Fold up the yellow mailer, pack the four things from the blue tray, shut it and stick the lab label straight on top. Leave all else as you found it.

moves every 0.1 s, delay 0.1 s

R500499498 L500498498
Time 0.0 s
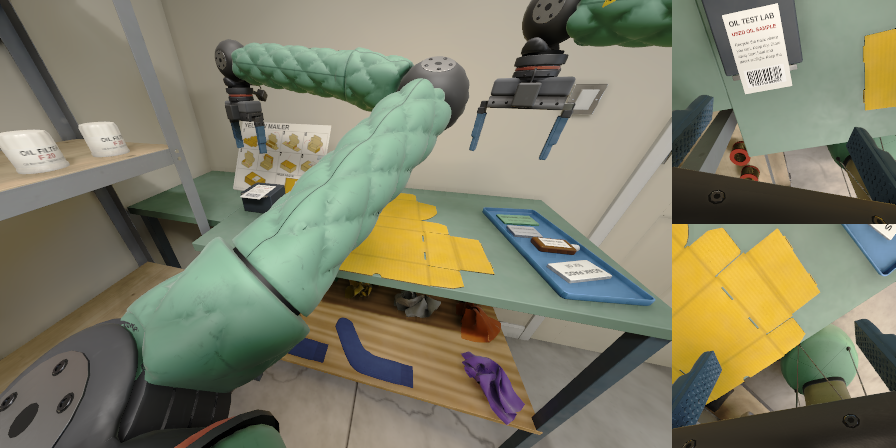C530 R586527364500600500578500437110e645489254 L435537423500600500578500437110e538500354 E539531

R500497498 L500497498
R500493498e500500505 L500493499e502500502
R500488498e500494505 L500488499e502495502
R500484498e500490505 L500483498e502490502
R500480498e500487506 L500479498e502487502
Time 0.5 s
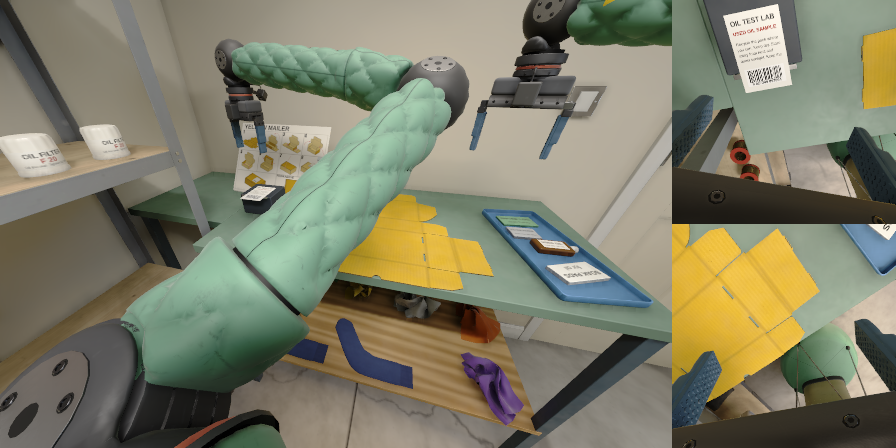C530 R586526364500600500578500437110e645489253 L435537423500600500578500437110e537500354 E539531

R500476499e499484506 L500475498e502484502
R500471499e498481505 L500471498e501482501
R500473498e498483505 L500473498e501483501
R500476498e499485505 L500476499e501485502
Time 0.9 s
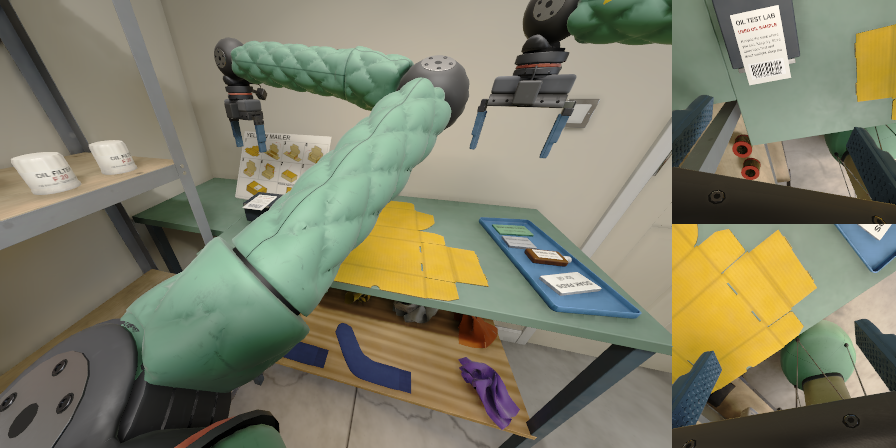C530 R586525364500600500578500437110e644488253 L435536422500600500578500437110e537499353 E539531

R500480499e500486506 L500480499e502487502
R500480499e500486506 L500480499e502486502
R500479498e500485505 L500478498e502485502
R500479498e500485505 L500478498e502485502
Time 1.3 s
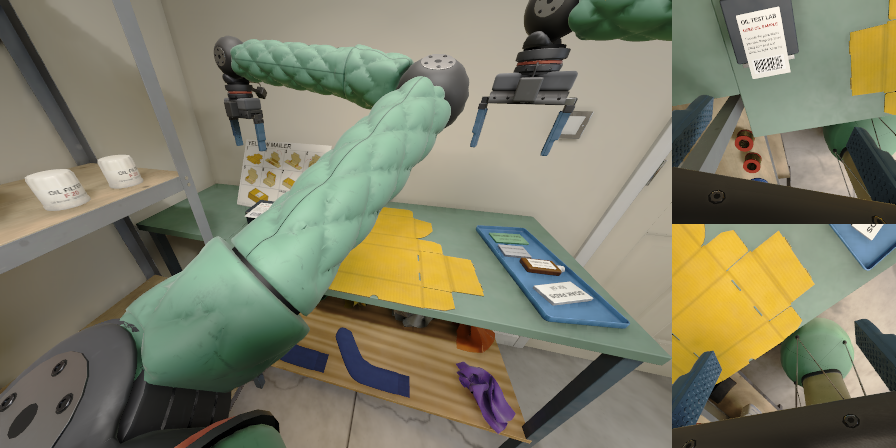C530 R586525364500600500578500437110e644488253 L435536423500600499578500437110e537499353 E539531

R500478498e500484505 L500477498e502485502
R500477498e500484506 L500477498e502485502
R500477498e500484506 L500477498e502485502
R501477498e499483505 L500476499e502484502
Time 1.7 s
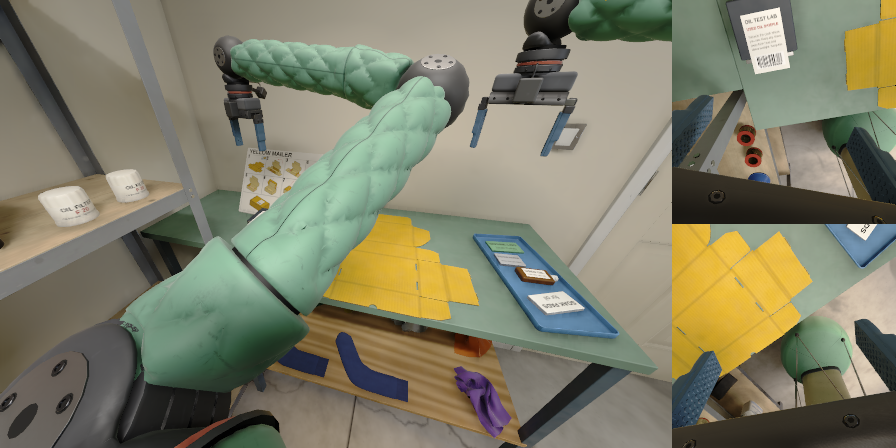C530 R586525364500600500578500437110e644488253 L435536422500600500578500437110e537499353 E539531

R501477498e499484505 L500476498e502484501
R500479498e500486506 L500479498e502486502
R500478498e500485506 L500478498e502486502
R500479498e499485506 L500478498e502486502
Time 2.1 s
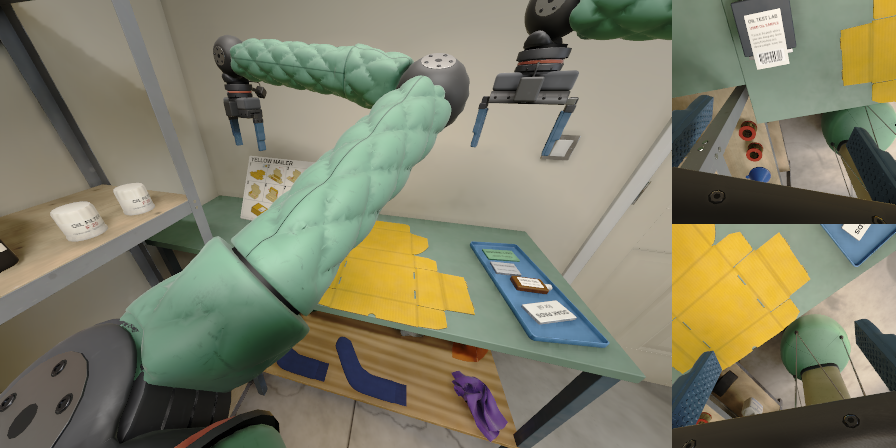C530 R586525364500600500578500437110e644488253 L435536422500600500578500437110e537499353 E539531

R500479498e499486506 L500478498e502486502
R500479498e499486506 L500478498e502486502
R500479498e499486506 L500479498e502487502
R500479498e499486506 L500480499e502487502
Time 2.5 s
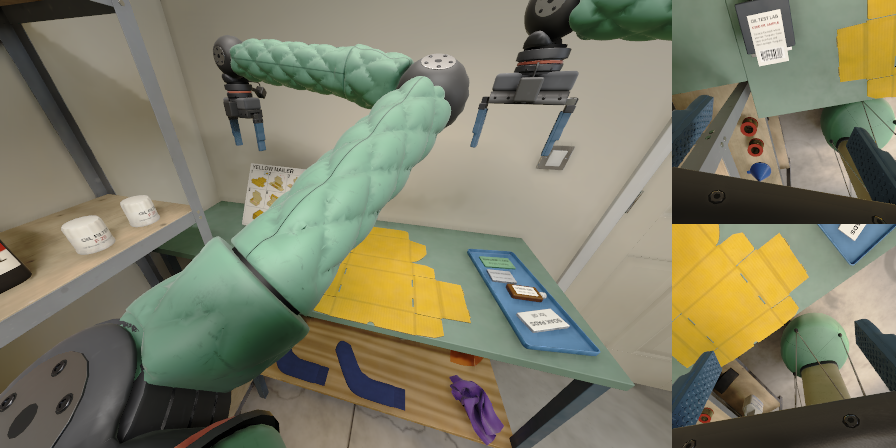C530 R586525364500600500578500437110e644488253 L434536422500600499578500437110e537499353 E539531

R500480498e500486506 L500480499e502487502
R500484498e501488507 L500483498e503488502
R500489498e501492507 L500488498e503493502
Re500499506 Le503500502
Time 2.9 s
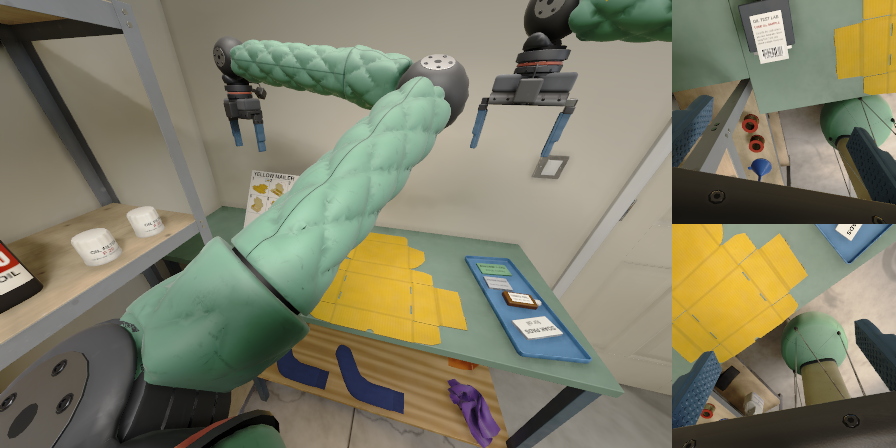C530 R586526364500600500578500437110e644489253 L434537422500600500578500437110e537499353 E539531

hold
hold
hold
R500497498
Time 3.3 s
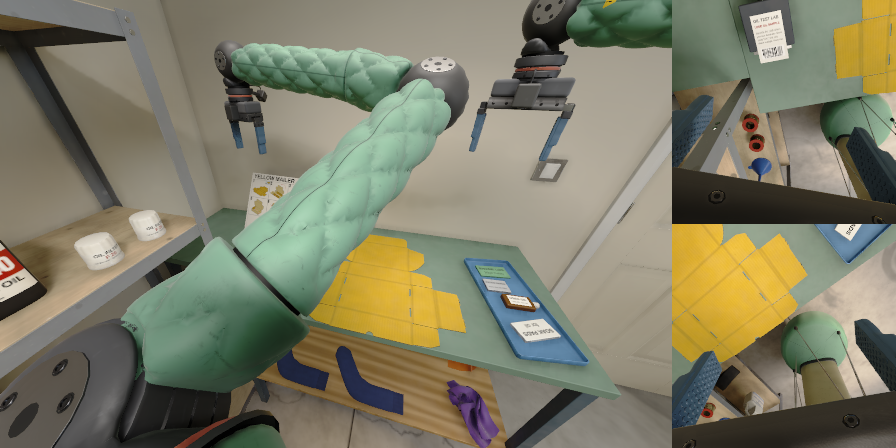C530 R586527364500600500578500437110e645489253 L434538422500600499578500437110e537500353 E539531

L500497497
Le501496497
Le498483491
Le496476488
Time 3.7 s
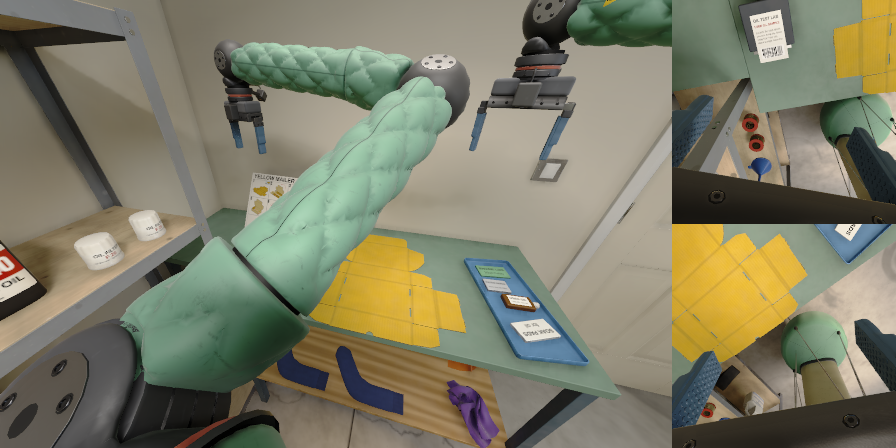C530 R586527364500600500578500437110e645489253 L434538422500600499578499437110e537498352 E539531

Le494474487
Le493475487
Le492476487
Le490476487
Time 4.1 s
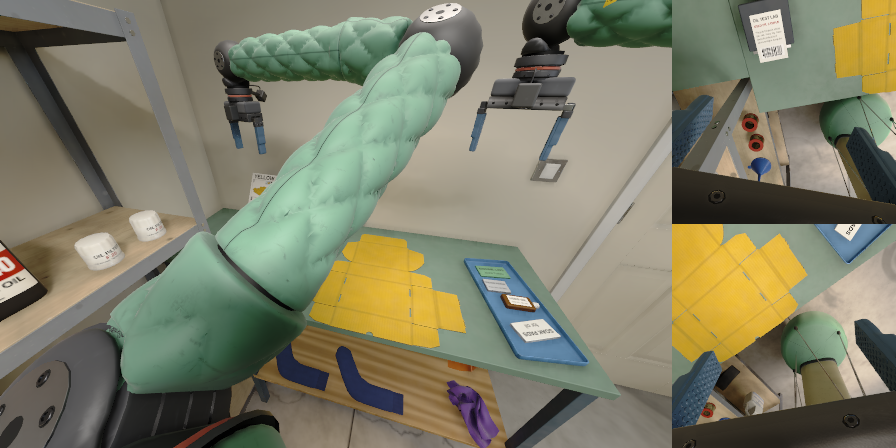C530 R586527364500600500578500437110e645489253 L434538422500600499578499437110e534485346 E539531

Le489477488
Le488478489
Le488479490
Le486479490
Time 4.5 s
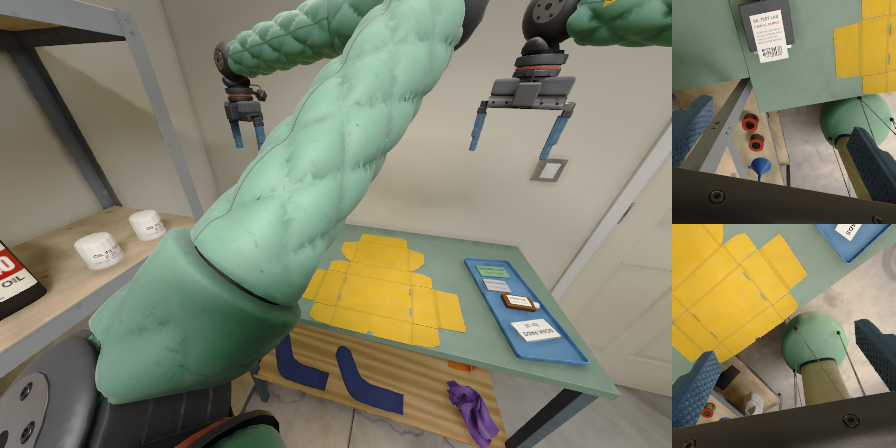C530 R586526364500600500578500437110e645489253 L435538422500600499578499437110e528472339 E539531

Le485479490
L517492507507500495500e490481485
L542484519515500488500e498483477
L555479524519500485500e503486475
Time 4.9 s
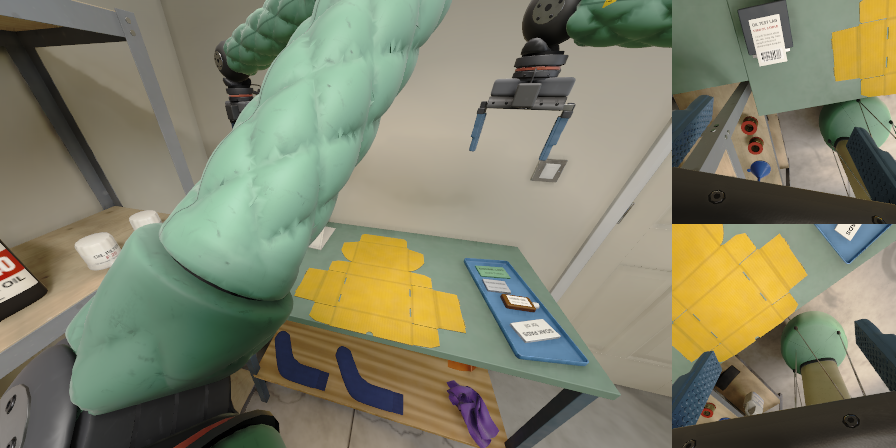C530 R586527364500600500578500437110e645489253 L437537424503600503578500437110e522460331 E539531

L554478523519500485500e499484475
L553478524519500485500e495482476
L555477526520500484500e497486479
L557476527521500483500e501491482
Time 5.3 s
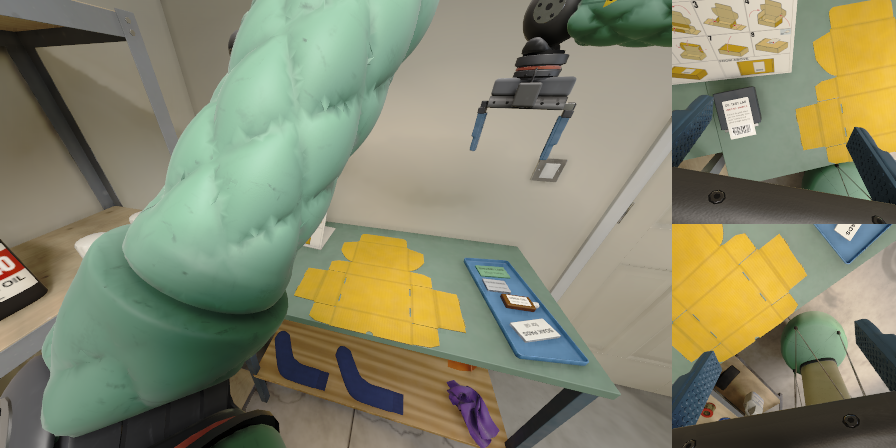C530 R586527364500600500578500437110e644489253 L461528435525592530578500437110e520451318 E539531

L558475526521500483500e502495485
L559474526521500483500e503497488
L558473526521500483500e495493491
L558473525522500483500e494494495
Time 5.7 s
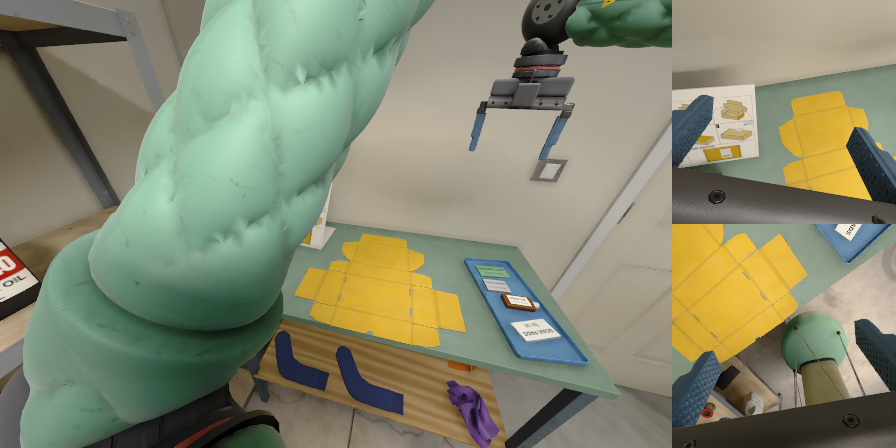C530 R586527364500600500578500437110e645489254 L486519447545570555578500437110e520446309 E539531

L556472524522500483500e502501501
L557473524522500483500e503504507
L556473524521500483500e506508512
L543478518517500486500e511513514
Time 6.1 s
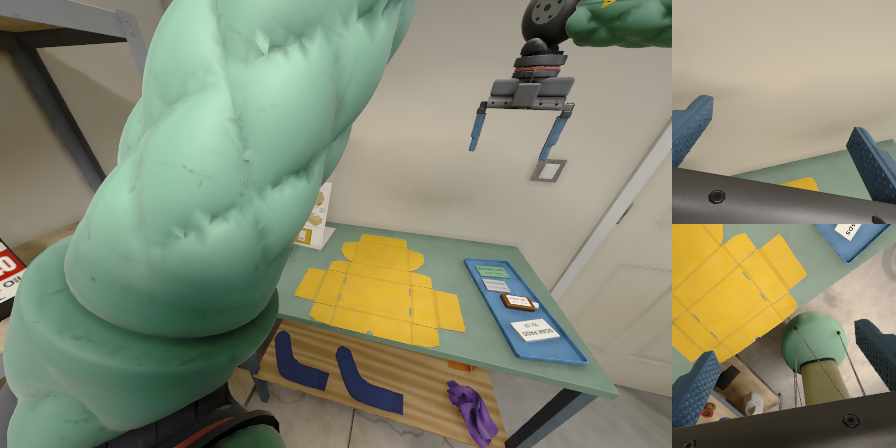C530 R586527364500600500578500437110e644489254 L512508459559536572578500437110e518444305 E539531

L522488509e509511512
L505495501503500498500
hold
hold
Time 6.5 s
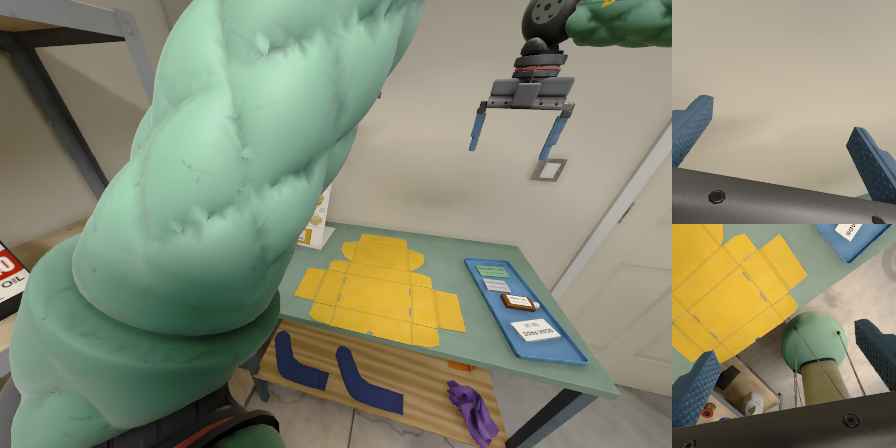C530 R586527364500600500578500437110e644489253 L523502464562518577578500437110e519445306 E539531

hold
hold
L501499499
L501498498
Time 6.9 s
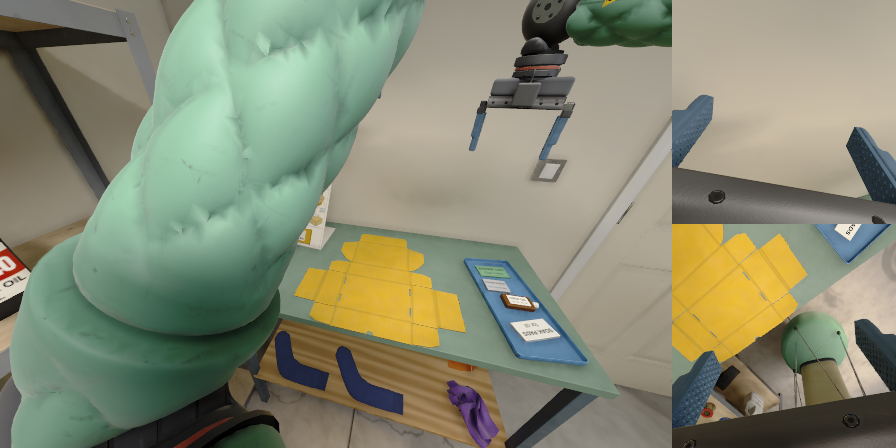C530 R586526364500600500578500437110e644489254 L523502464562517577578500437110e520446307 E539531

hold
hold
hold
hold
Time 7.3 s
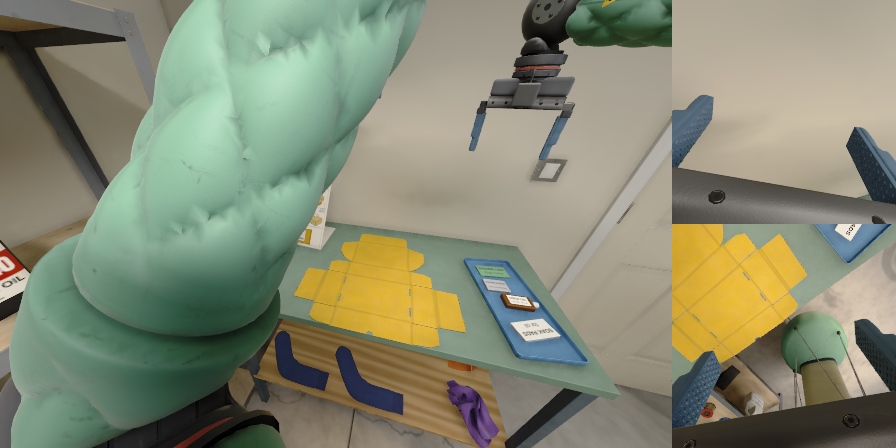C530 R586527364500600500578500437110e644489253 L523502464562518577578500437110e520446306 E539531

Le492499509
Le480492509
Le474489509
Le481493509
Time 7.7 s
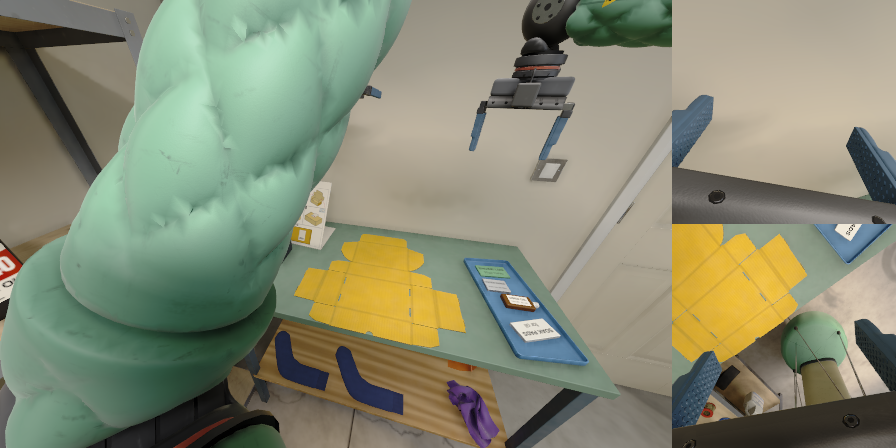C530 R586527364500600500578500437110e644489253 L523502464562518577578500437110e515443306 E539531

hold
hold
hold
hold
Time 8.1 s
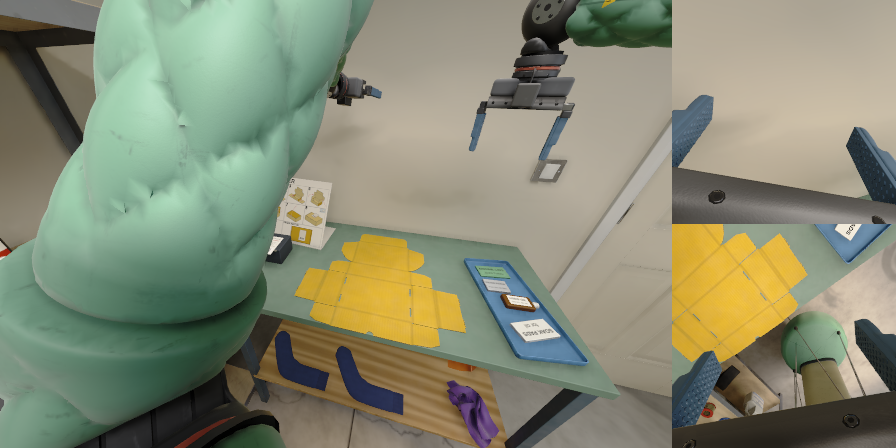C530 R586527364500600500578500437110e645489254 L523502464562517577578500437110e510440307 E539531

hold
hold
B503495506
B508485517
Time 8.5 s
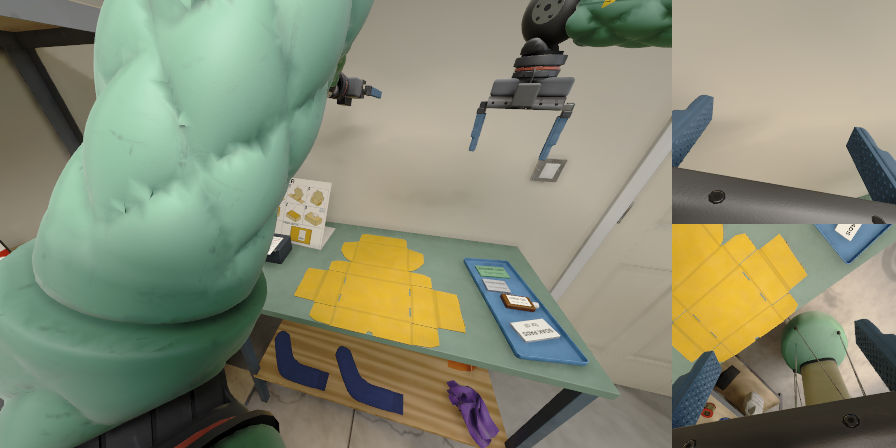C530 R586527364500600500578500437110e644489253 L523502464562518577578500437110e509440306 E539531

B514475529
B519467538
B523460546
B527455553
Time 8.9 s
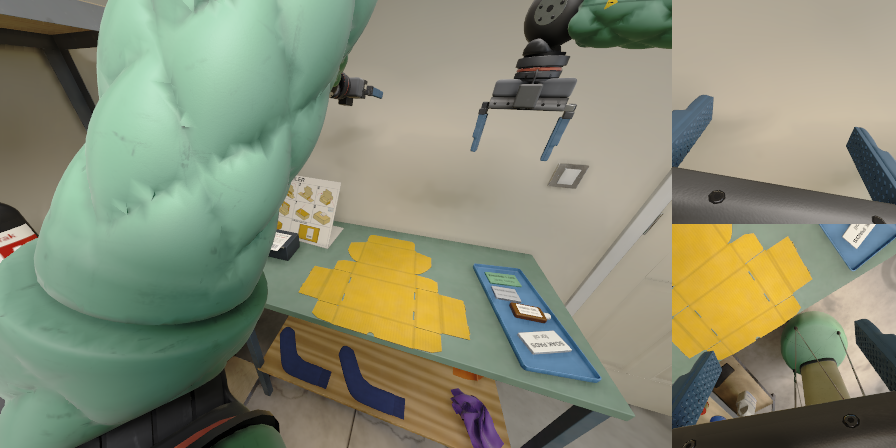C530 R587527364500600500578500437110e647489253 L525502464562517577578500437110e511440306 E539531

B529452556
B530450559
B528452557
B526456552
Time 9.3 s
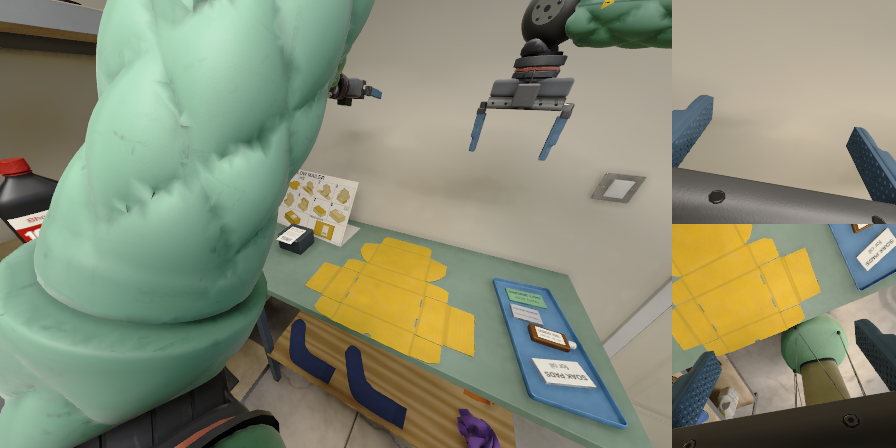C530 R586527364500600500578500437110e644489254 L524502464562518577578500437110e509440307 E539531

B523461545
B518469536
B513477526
B507487514
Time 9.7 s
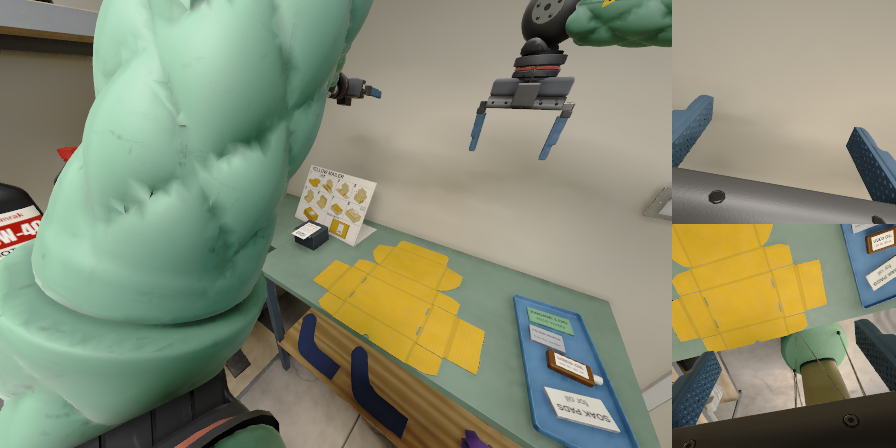C530 R586527364500600500578500437110e643489254 L523502464562518577578500437110e508440306 E539531

hold
hold
hold
hold
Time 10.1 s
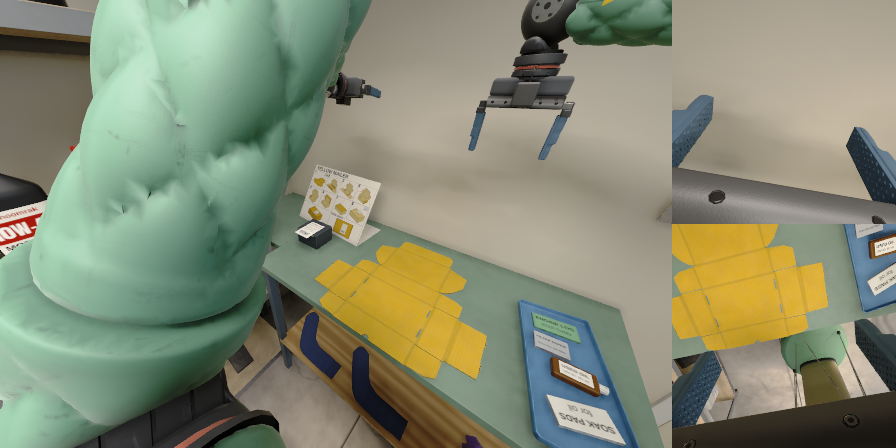C530 R585526364500600500578500437110e644489253 L523502463562517577578500437110e508439306 E539531

hold
hold
hold
hold
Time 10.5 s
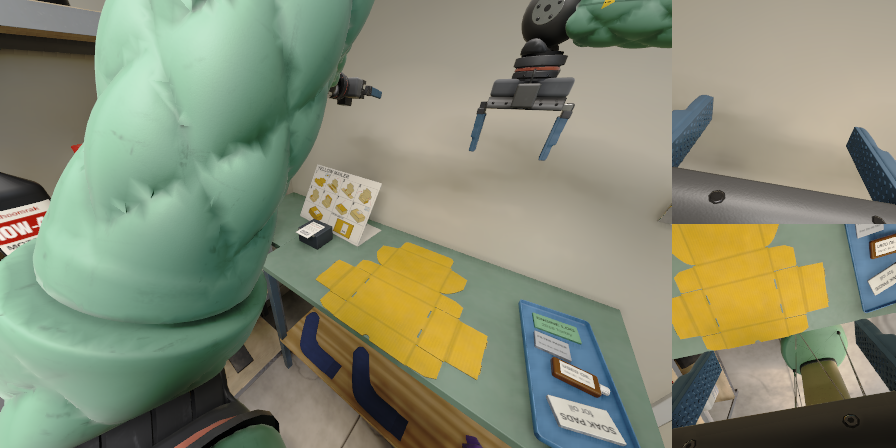C530 R586527364500600500578500437110e644489253 L524502464562518577578500437110e509440306 E539531

hold
hold
E491504
E469515
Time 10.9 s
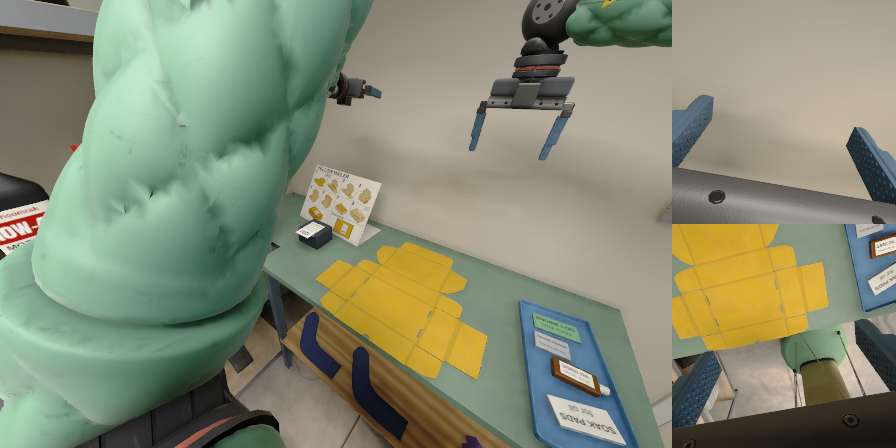C530 R586526364500600500578500437110e644489253 L523502464562517577578500437110e509440306 E539531

E441529
E423538
E426536
E449525
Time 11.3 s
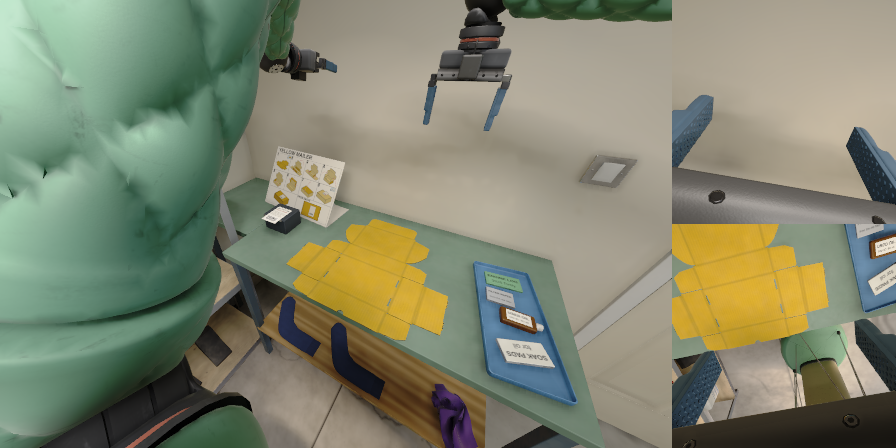C536 R556524380500600500589500454110e636487283 L475500465545518587589500454110e493437308 E527536

hold
hold
hold
hold
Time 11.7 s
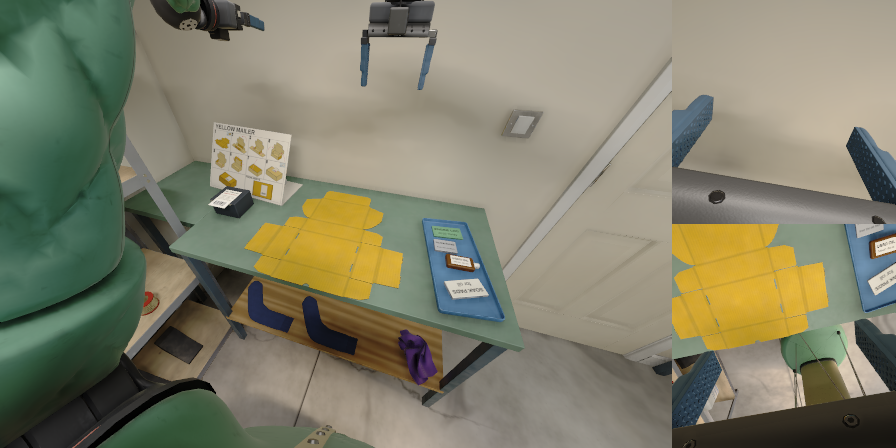C541 R529522389500600500595500470110e624484307 L434497458530517594595500470110e478435307 E517541

hold
hold
R508525507500512500466
R515551516500525500500
R519561520500529500500e507524510
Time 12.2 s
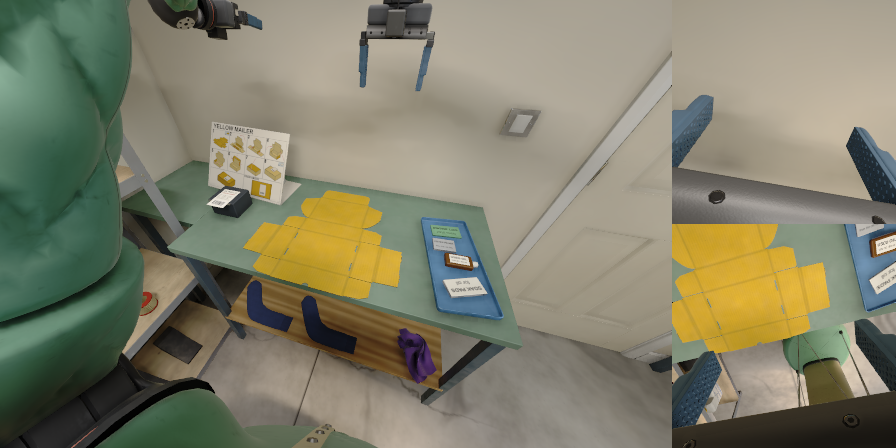C541 R529526390500600500593500463107e624486308 L433497458529517594595500470110e478435307 E517541

R518560520501529500500e505522510
R518560519501530500500e504525511
R517559518500529500500e502527512
R517559518501529500500e500528514
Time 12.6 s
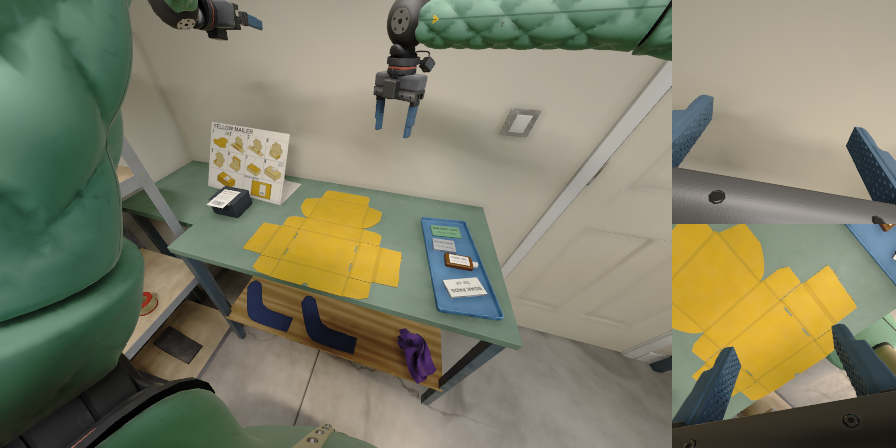C541 R537554399500600500568500426076e627495311 L433498458529518594595500470110e478435307 E517541

R517559519501529500500e499529515
R517559519501529500500e498530515
R517559519500529500500e495531516
R517560520501529500500e494533516
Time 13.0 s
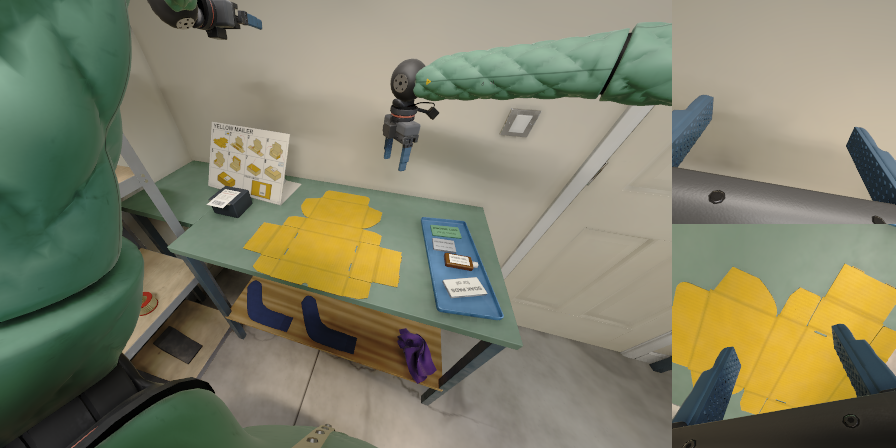C541 R544581408500600500529500404076e628505315 L433497458529518594596500470110e478435307 E517541

R517559519501528500500e493534516
R517557519501528500500e492535516
R516555518501527500500e490536517
R510533510501517500500e492525512
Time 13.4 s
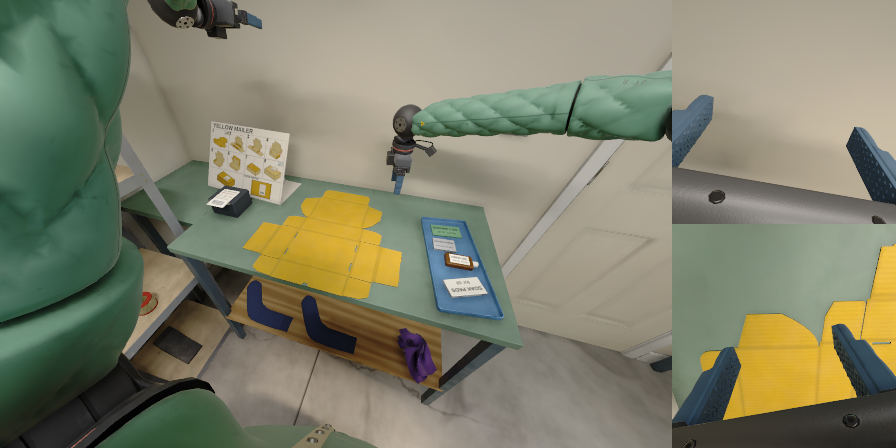C541 R552608418500600500485500401076e627517321 L433497458529518594596500470110e478435306 E517541

R503508502e495512506
hold
R500497498
R500498498500500500500
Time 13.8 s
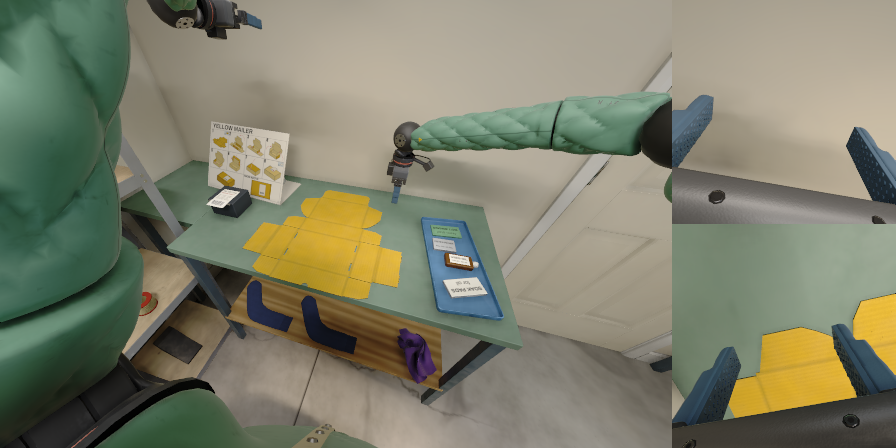C541 R554617420500600500470500405076e626521322 L433497458529518594596500470110e478435306 E517541

hold
L489492505499499504500e510514519
L467479512497497510500e510518526
L454470518495495515500
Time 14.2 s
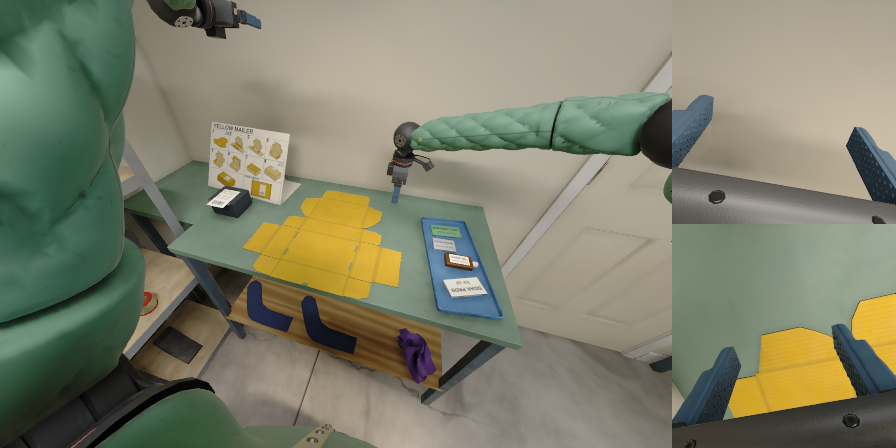C541 R554617421500600500470500405076e626522323 L431496459528519594596502471110e480436308 E517541

R500498499 L447466519494493518500
L446467517494492522500
L446468516492490528500
L452471515490488531500
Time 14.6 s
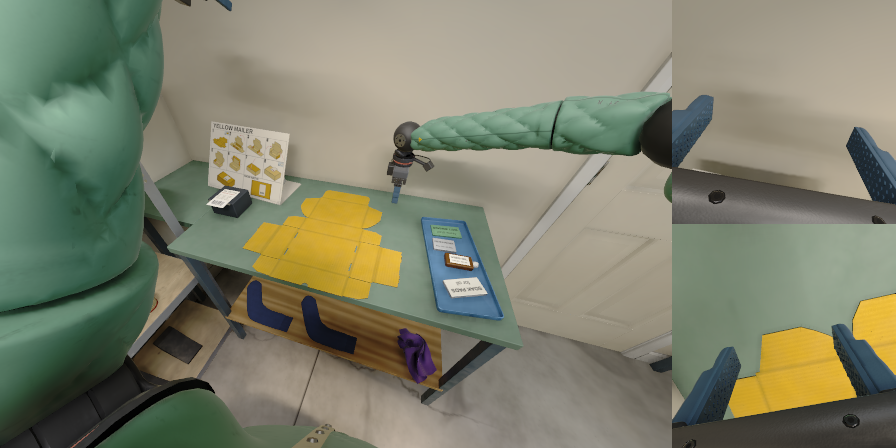C541 R554617420500600500470500405076e626521322 L409483468513533594594526478110e478441316 E517541

L459473513490488534500
L464477511490488535500
L465478509490487535500
L468479507490488534500e514549544
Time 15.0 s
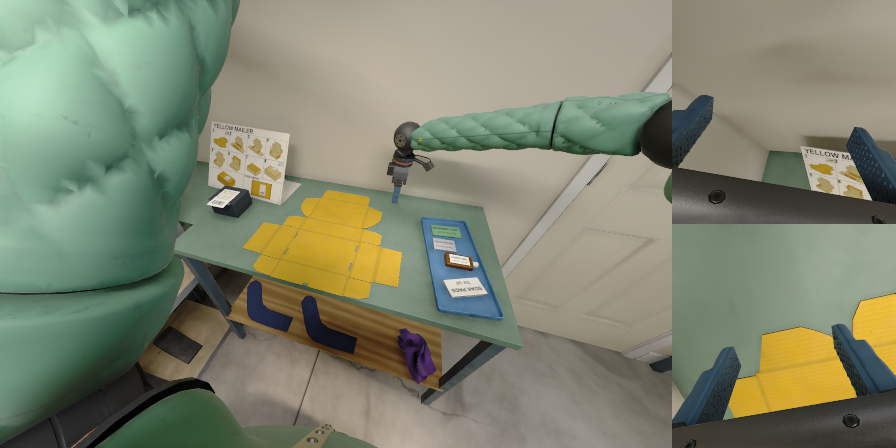C541 R555617420500600500470500405076e626522322 L389473474478545586574566485110e484453329 E517541

L469479505490488534500e510553544
L470479504490487534500e507559546
L472479505490487535500
L473479505490488535500
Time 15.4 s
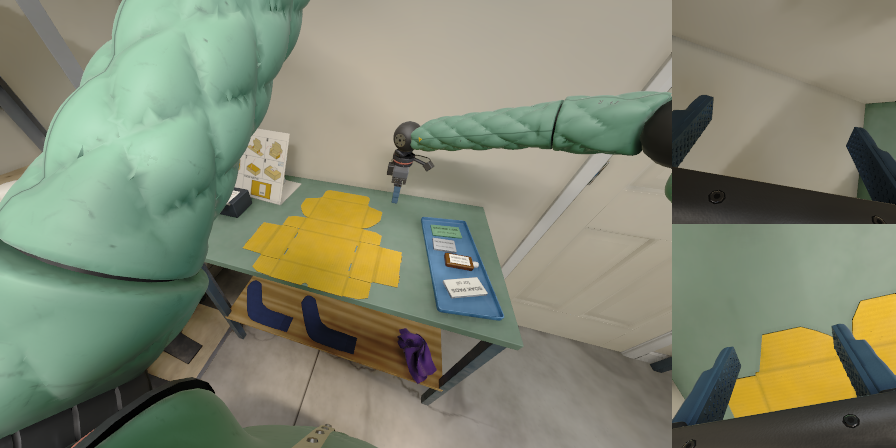C541 R554617420500600500470500405076e626521322 L375464478441537572535592481110e489471344 E517541

L474479505490488534500
L474477504490488534500
L475477504490488535500
L475476504490488536500
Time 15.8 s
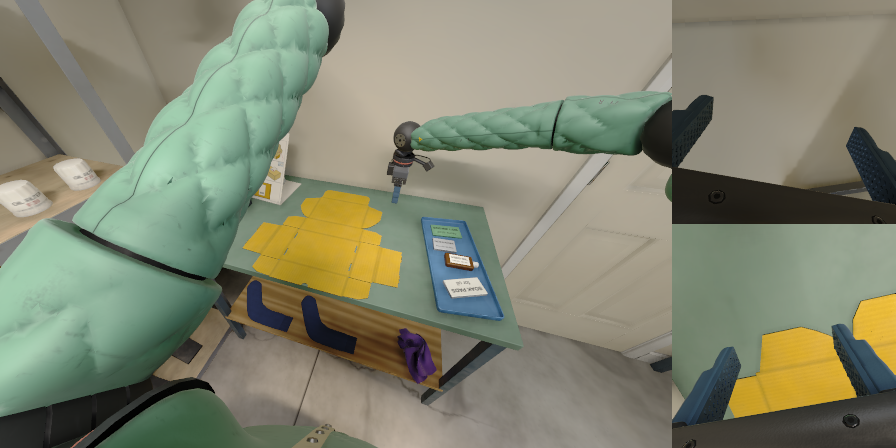C541 R554617420500600500470500405076e626521322 L363455481418511556491594468110e485495360 E517541

L476476505490489535500
L483482503492491527500
L492491500496495514500
L501494496
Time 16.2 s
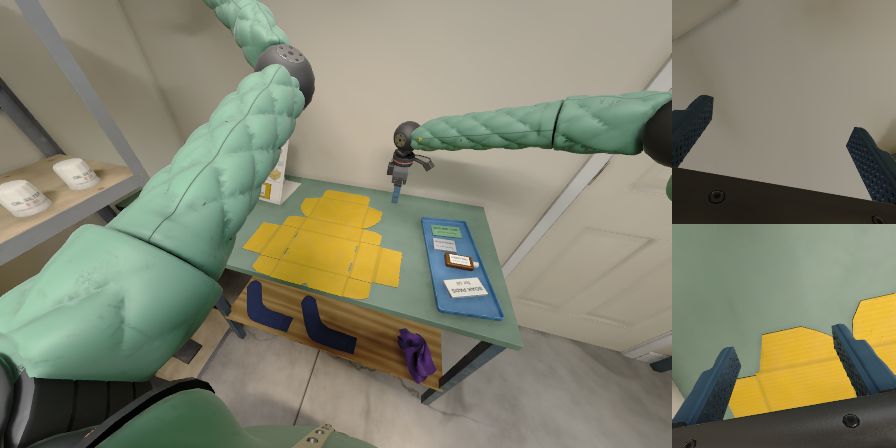C541 R554617420500600500470500405076e626521321 L353447484413477543456575450110e472518373 E517541

L503494494
hold
hold
hold
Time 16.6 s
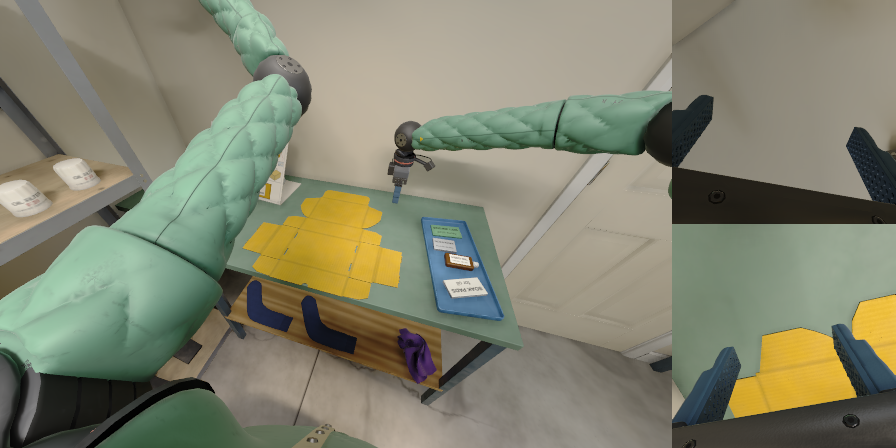C541 R555616420500600500470500405076e626521321 L354446484413474542454573450110e471520374 E517541

L497499498
L498498496
hold
hold
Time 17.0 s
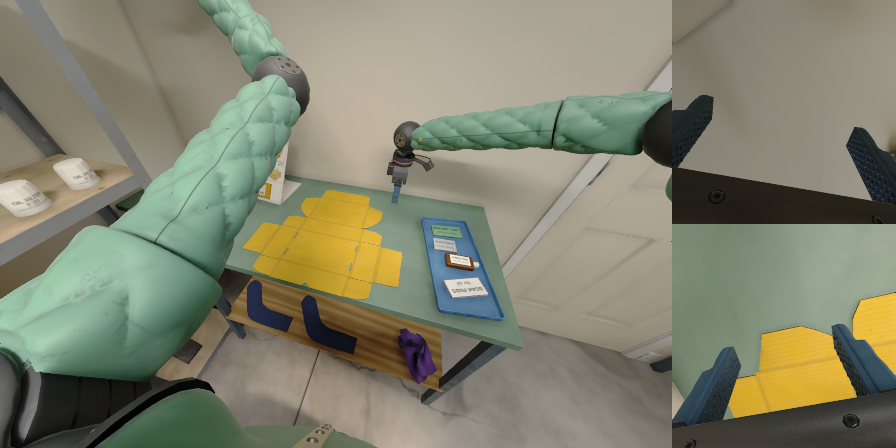C541 R554617420500600500470500405076e626521321 L353447484413474542454573449110e470521374 E517541

L502496497
L502497498500500501500
L510495497497498508500
L521492496493495517500
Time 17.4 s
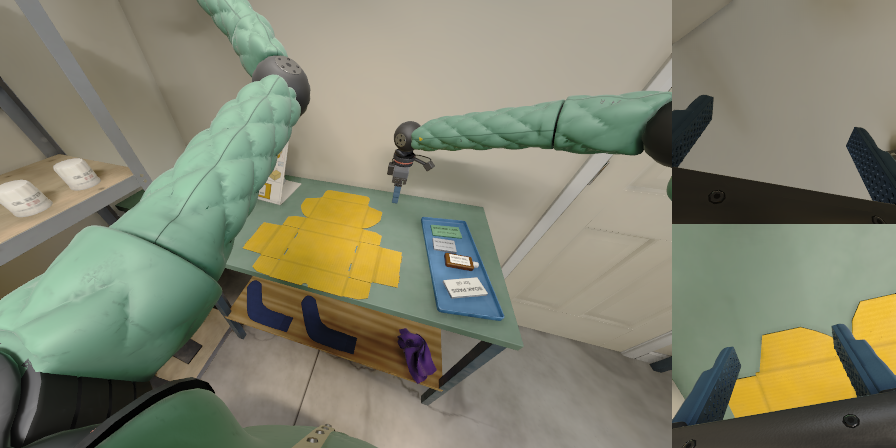C541 R554617420500600500470500405076e626521322 L353446484413474542454573449110e470521374 E517541

L531491496490494522500
L535491496490494523500
L540489497491494523500
L541490497491493523500
